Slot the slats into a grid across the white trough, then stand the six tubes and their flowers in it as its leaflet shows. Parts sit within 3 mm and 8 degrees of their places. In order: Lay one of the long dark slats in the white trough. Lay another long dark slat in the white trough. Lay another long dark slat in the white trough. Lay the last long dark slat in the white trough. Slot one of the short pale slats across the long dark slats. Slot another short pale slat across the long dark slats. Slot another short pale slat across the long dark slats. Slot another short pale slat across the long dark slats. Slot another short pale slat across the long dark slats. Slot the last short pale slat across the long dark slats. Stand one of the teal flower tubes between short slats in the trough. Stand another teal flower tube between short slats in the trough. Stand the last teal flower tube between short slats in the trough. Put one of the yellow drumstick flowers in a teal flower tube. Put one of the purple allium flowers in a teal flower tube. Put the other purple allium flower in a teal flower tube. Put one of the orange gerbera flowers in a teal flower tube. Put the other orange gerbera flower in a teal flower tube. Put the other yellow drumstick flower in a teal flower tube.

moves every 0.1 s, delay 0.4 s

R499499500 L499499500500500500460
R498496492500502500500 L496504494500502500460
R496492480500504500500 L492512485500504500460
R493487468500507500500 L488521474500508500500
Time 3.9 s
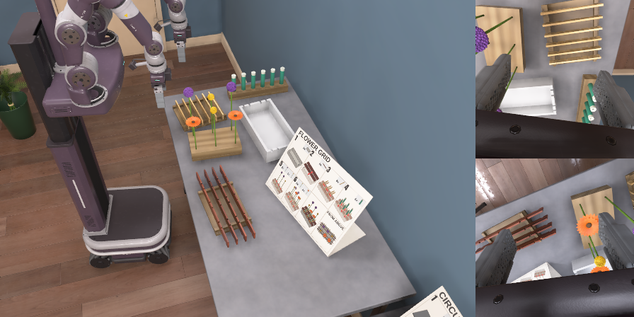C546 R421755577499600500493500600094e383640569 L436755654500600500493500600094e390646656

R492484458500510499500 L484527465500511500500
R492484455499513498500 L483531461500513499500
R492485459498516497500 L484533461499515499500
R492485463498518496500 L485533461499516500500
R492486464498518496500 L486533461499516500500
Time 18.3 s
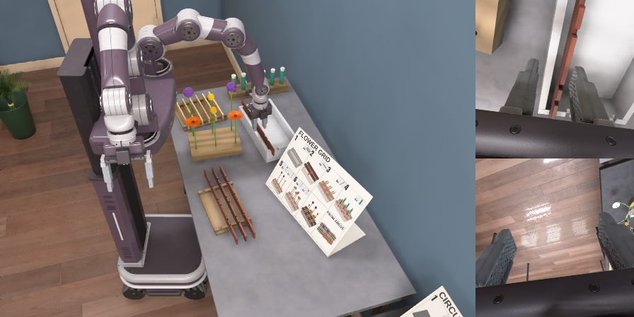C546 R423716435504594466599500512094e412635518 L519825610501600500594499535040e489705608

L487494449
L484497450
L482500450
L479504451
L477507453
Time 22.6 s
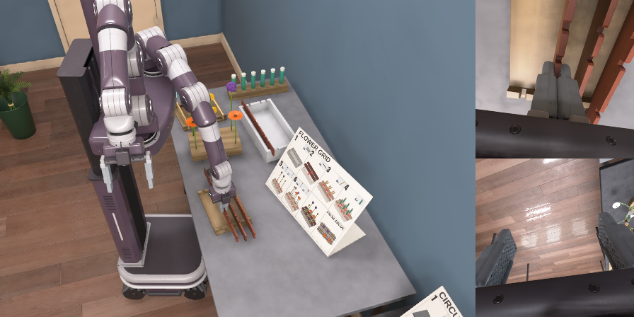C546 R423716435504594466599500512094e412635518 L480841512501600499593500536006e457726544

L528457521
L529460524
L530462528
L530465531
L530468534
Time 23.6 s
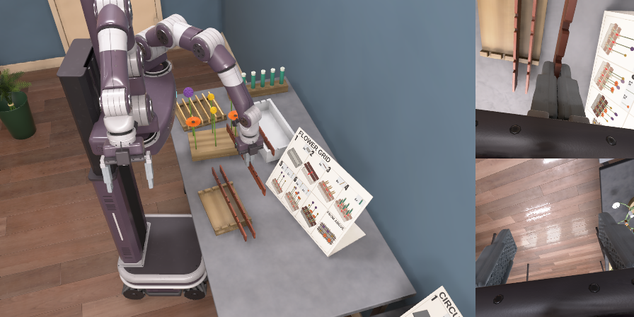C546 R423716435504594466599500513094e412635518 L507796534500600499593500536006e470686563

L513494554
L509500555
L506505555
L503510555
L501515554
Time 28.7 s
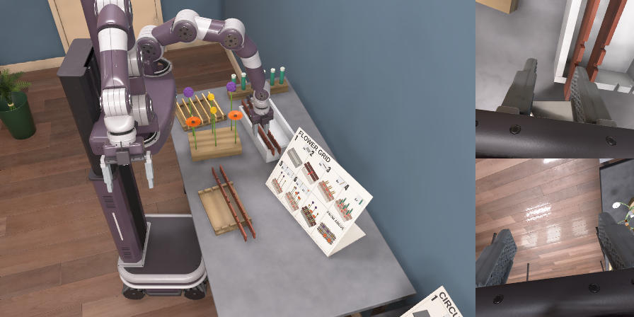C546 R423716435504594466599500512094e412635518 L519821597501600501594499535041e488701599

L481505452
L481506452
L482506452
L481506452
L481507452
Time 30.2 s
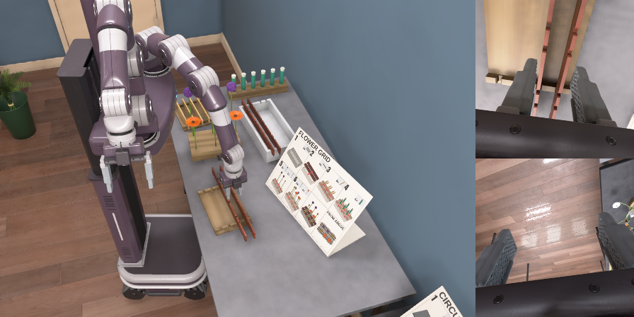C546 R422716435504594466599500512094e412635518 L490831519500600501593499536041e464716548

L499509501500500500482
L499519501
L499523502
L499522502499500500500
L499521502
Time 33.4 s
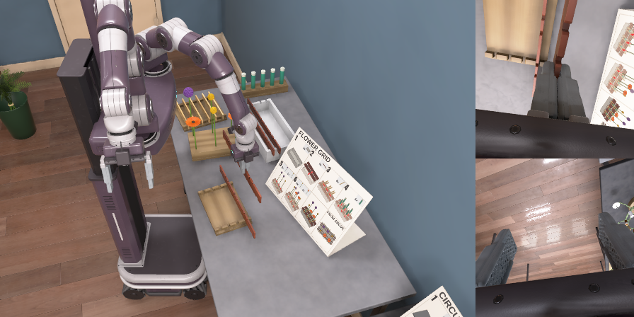C546 R423716435504594466599500513094e412635518 L502801530500600499594500535006e469690559

L519483548
L516490551
L514496552
L511502553
L508507554
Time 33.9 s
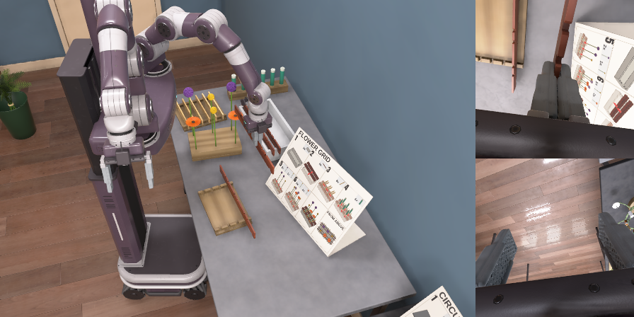C546 R423716435504594466599500513094e412635518 L514784550500600499594500535006e472677574

L504511554
L501513553
L497515552
L494517552
L493517552
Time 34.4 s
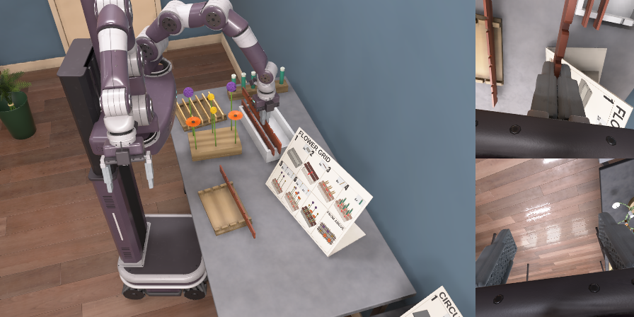C546 R423716435504594466599500513094e412635518 L522784581500600499594500535006e478675593

L492516551
L492515551
L491516551
L492516552
L493515552
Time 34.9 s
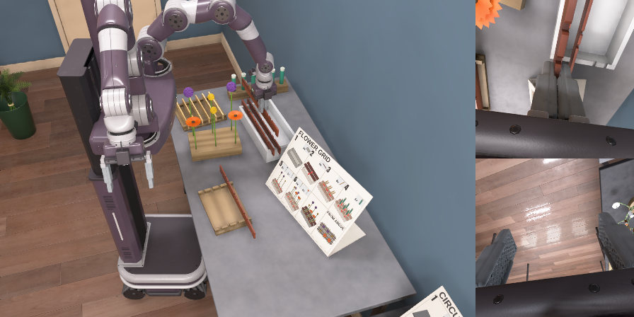C546 R423716435504594466599500513094e412635518 L521793607500600499594500535006e481679607

L494515551
L495515548501501500500
L496512539
L498509528
L499504515
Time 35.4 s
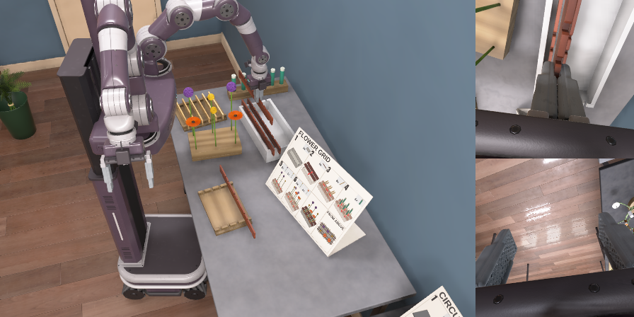C546 R423716435504594466599500513094e412635518 L517803637500600499594500535006e482688629

hold
hold
hold
hold
hold
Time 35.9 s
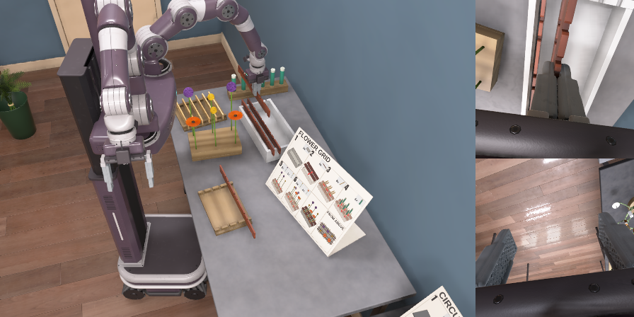C546 R423716435504594466599500513094e412635518 L516808653500600500594500534006e481693637

hold
L498499500
hold
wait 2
B503497500
B511490500
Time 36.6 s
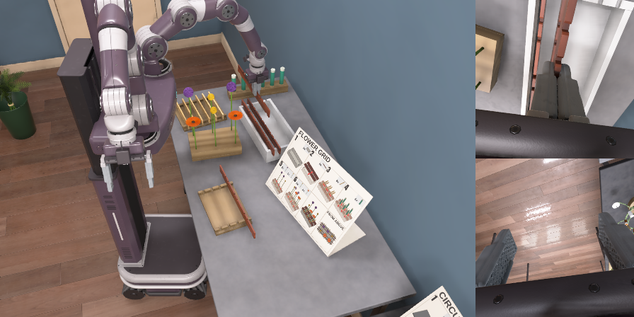C546 R423716435504594466599500513094e412635518 L516808653500600500594500534006e481693637

B522480500
B532471501
B538465501
B540464501
B536468501
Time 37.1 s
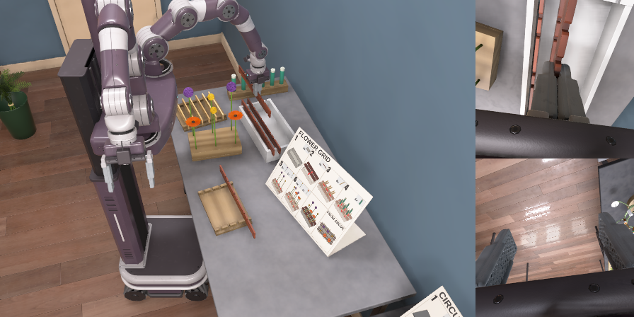C546 R424715434505594465599500513094e414635516 L518808651500600499594500534006e483693635

B529474500
B519483500
hold
hold
hold
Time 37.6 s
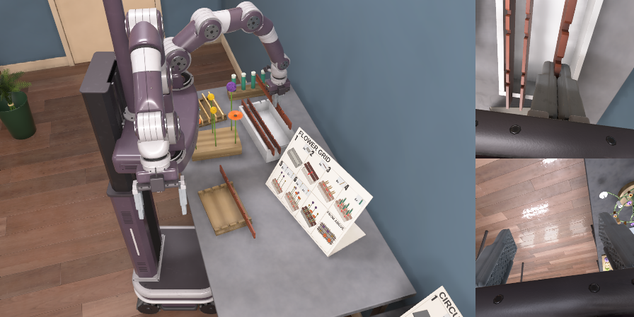C546 R448717412504594466599501513094e434635498 L540808631499600501594501535006e502693617

hold
hold
L502500497
hold
hold
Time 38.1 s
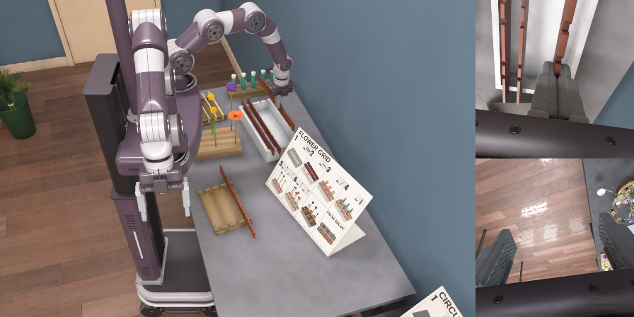C546 R448715412505594466599500513094e438635494 L541808630500600500594500535006e507692613

hold
hold
hold
hold
hold
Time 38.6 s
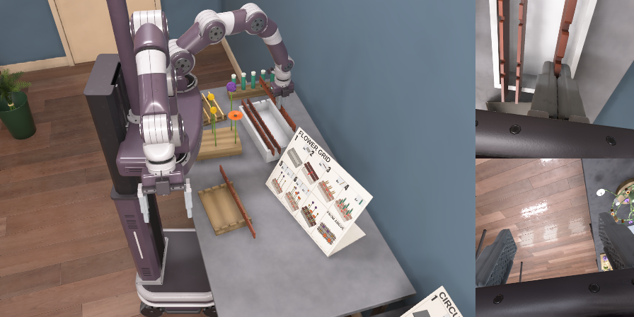C546 R449716411504594466599500513094e438635494 L542808629500600500594500535006e507693613

hold
L499512500
L499527500
L499536500
L500540500
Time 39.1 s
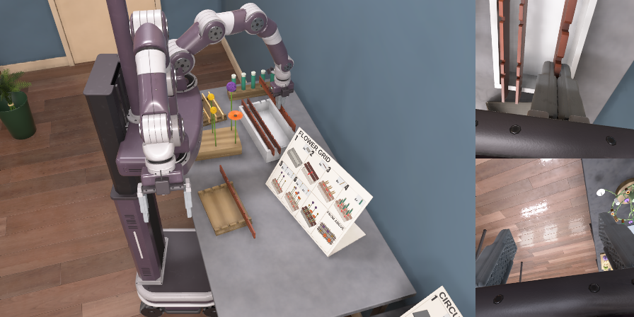C546 R449716411504594466599500513094e438635494 L542808629500600500594500535006e507693613

L499537500
L499529500
L499521500
L499515500
L499513500
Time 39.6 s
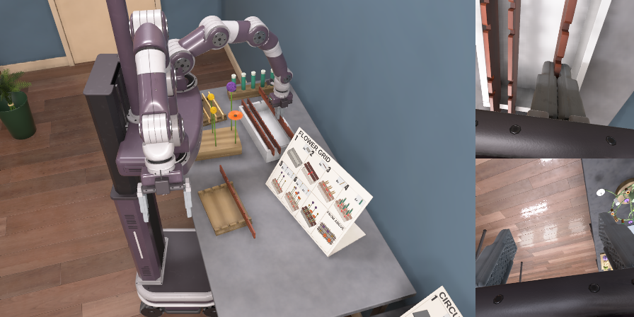C546 R449716411504594466599500513094e438635494 L542825629499600499594501535006e509707614

L499511500
L499506500
hold
hold
L499500499500500500515
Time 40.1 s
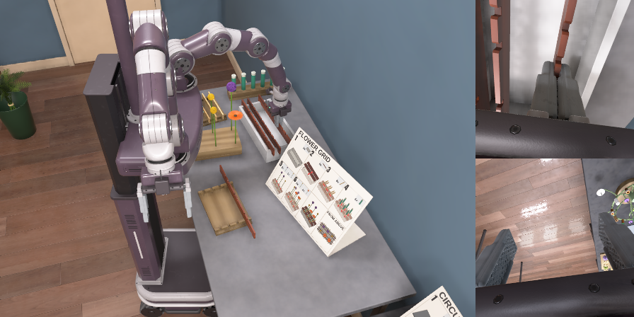C546 R449716411504594466599500513094e438635494 L542837629500600500594500535006e510720614

hold
hold
hold
L499497500
L499486500
L498475497
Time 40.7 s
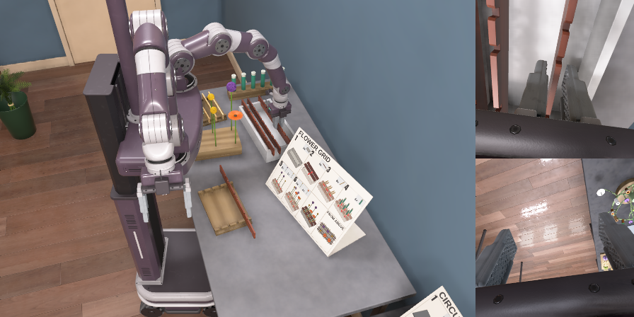C546 R449716411504594466599500513094e438635494 L542837629500600500594500535021e510720614

L493469485
L488468472500500500520
L483476460
L480486453
L479494451
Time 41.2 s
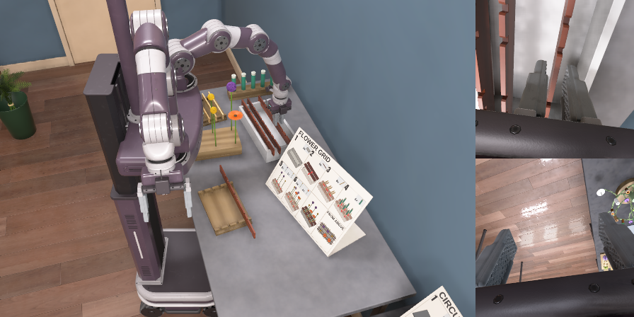C546 R449716411504594466599500513094e438635494 L541828627500600500594500535021e510710612

L479498451
L479500451
L479502451
L479503451
L479504451
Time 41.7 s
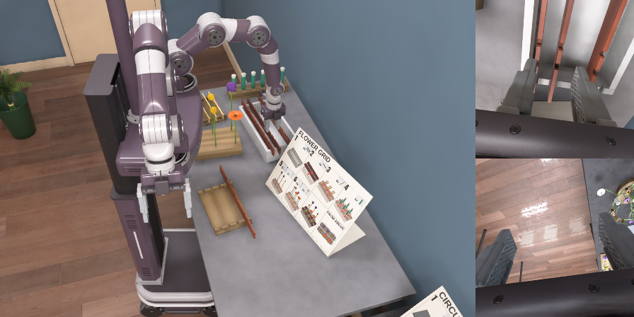C546 R449716411504594466599500513094e438635494 L532821605500600501594499535041e510699601

L479505451
L479506451500499500500
Re500500499 L479506452e483506457
L481505452e478507458
Re500500500 L481505452e477507459
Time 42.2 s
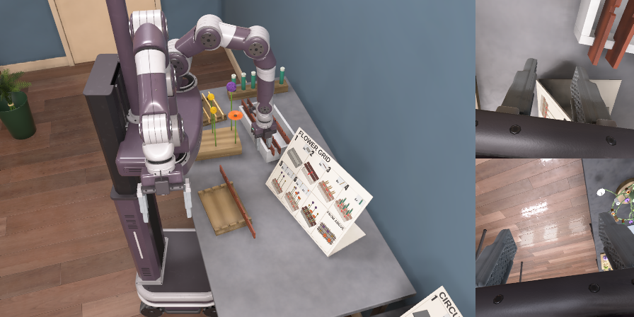C546 R449716411504594466599500513094e438635494 L521823577500600500594500535041e510697580

L482506451
L483506450
L483507450
L483506451
L484506453
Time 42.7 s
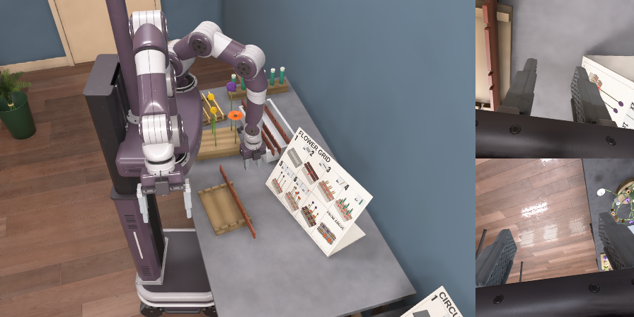C546 R449716411504594466599500513094e438635494 L508827551500600501593500536041e503700555

L487505461
L491503472
L497501484
L500500494
hold
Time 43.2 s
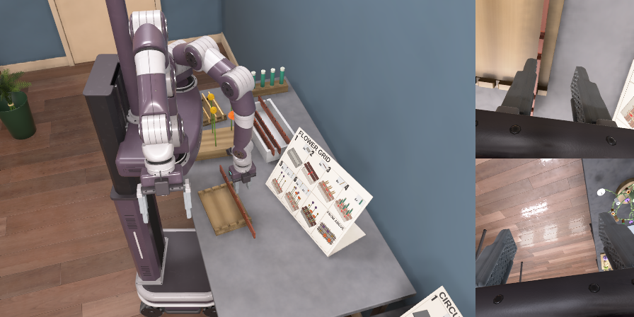C546 R449716411504594466599500513094e438635494 L498831525500600501593500536041e493704532

hold
hold
hold
L499509500500500500482
L499519500
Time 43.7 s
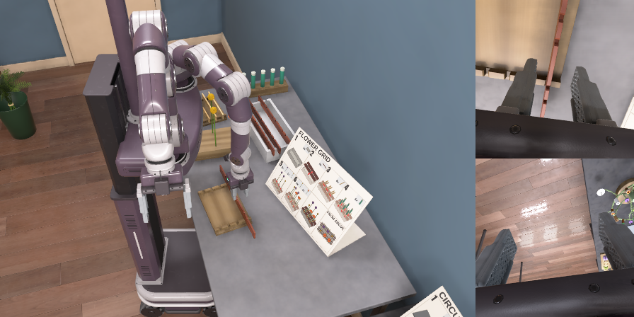C546 R449716411504594466599500513094e438635494 L496831519500600500593500536041e490705526

L500524500
L500524500
L500521500
L500517500
L500511500
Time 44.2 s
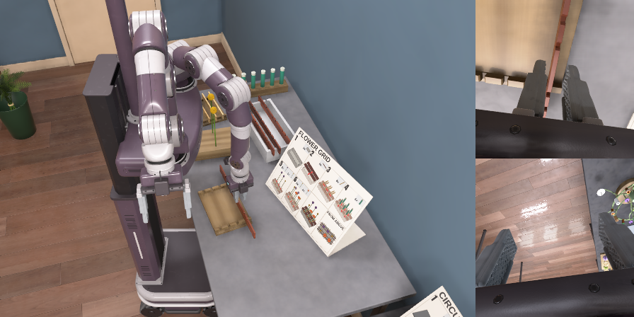C546 R449716411504594466599500513094e438635494 L496837519500600500593500536023e490709525

L500505500
L500501500
hold
L500499501500500499478
hold
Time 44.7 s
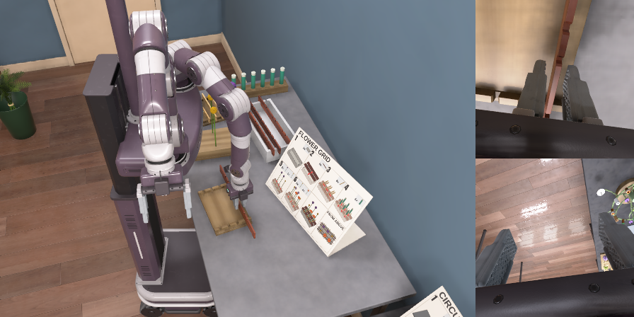C546 R449716411504594466599500513094e438635494 L496847519500600500593500536023e490721525

hold
hold
hold
hold
hold
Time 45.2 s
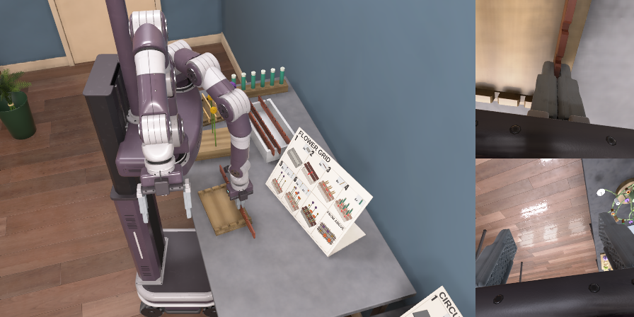C546 R449716411504594466599500513094e438635494 L496847519500600500593500536006e490721525

hold
L500500501
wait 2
L500488502
L502474502
L507463505
L513457509500500501500
Re500501499 L519458512e518459510
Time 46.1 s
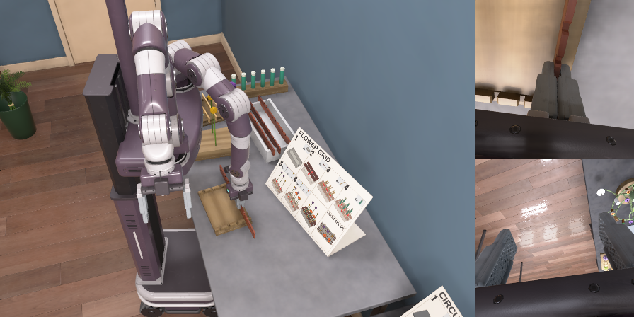C546 R449716411504594466599500513094e438635494 L497845519501600500593499536006e490719525

Re500501499 L521463515e519464513
Re500501499 L523465519e515467520
L526465523
L526464528
L527464530
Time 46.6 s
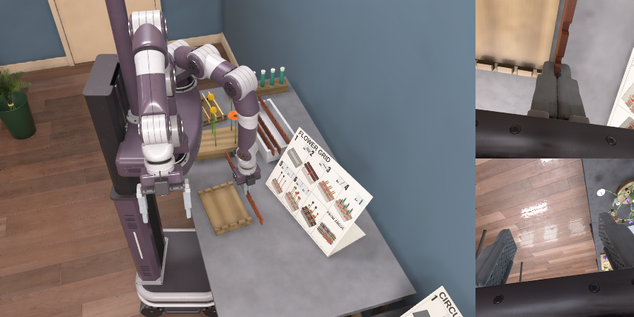C546 R449716411504594466599500513094e438635494 L506823523500600499593500536006e497698530

L527465532
L525467535
L521468538
L518470542
L514473545
